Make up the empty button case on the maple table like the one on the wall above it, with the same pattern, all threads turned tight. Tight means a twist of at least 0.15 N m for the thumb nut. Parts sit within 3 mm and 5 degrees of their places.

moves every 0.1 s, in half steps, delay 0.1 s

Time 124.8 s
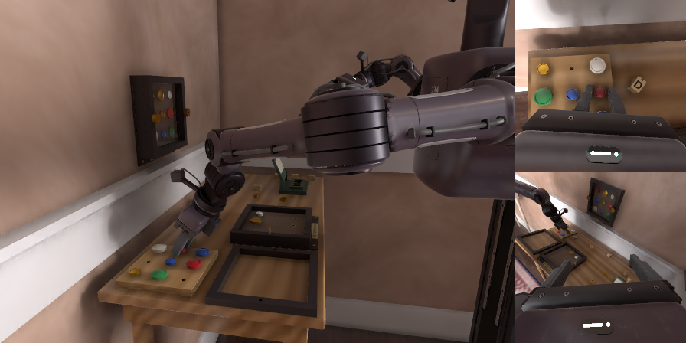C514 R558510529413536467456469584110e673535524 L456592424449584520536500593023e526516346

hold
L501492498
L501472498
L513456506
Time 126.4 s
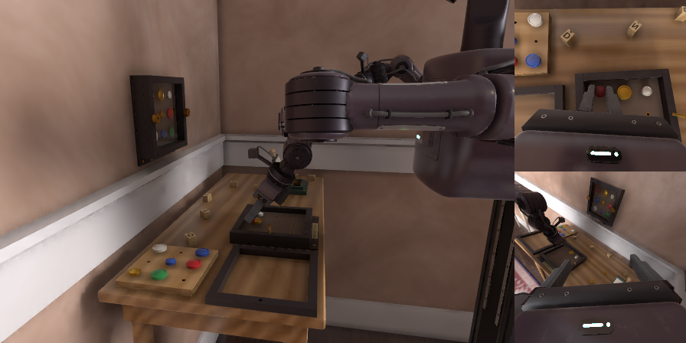C514 R558511529412536467456469584110e673535525 L496586453448584518533500594021e522510369

L501512498
hold
hold
L501502498
L501504498
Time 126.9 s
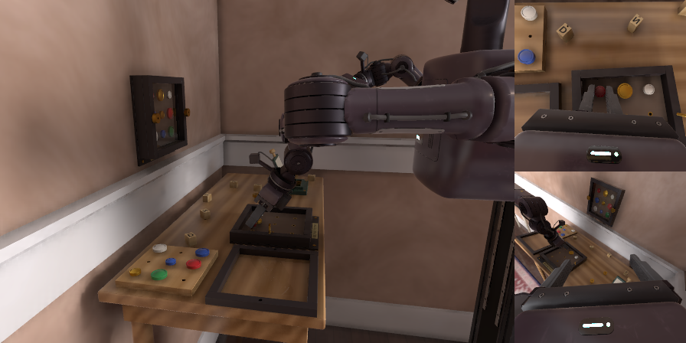C514 R558510529413536467456469584110e672535525 L496588453448584518533500594021e522512370

L503506497
L503508497
L501510498
L501512498
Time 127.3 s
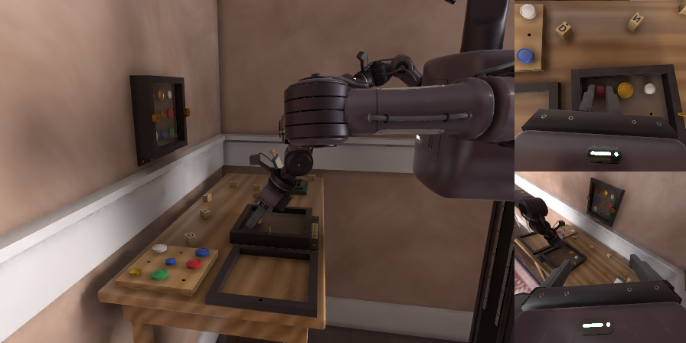C514 R558510529412536467456469584110e672535525 L497589453448584518533500594021e522513370

L501514498
L500512497
hold
hold
